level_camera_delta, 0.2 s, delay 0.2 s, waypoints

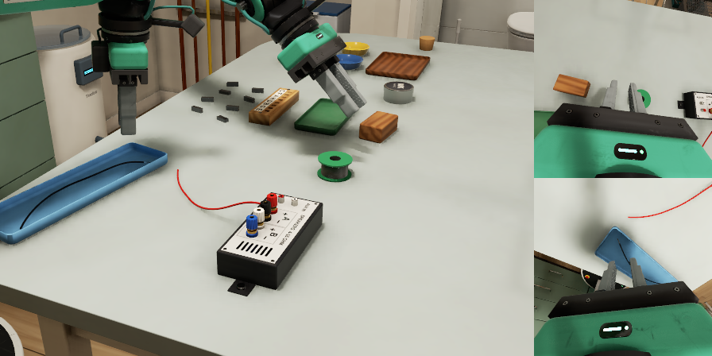R -200 344 846, -8 100 -2, 28 1 -96, 26. L 126 329 879, 62 71 -33, -47 0 -88, 22. Camera 421, 0 46 89, 100 0 0

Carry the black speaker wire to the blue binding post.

R499524502500493501500 L500500499500499501500
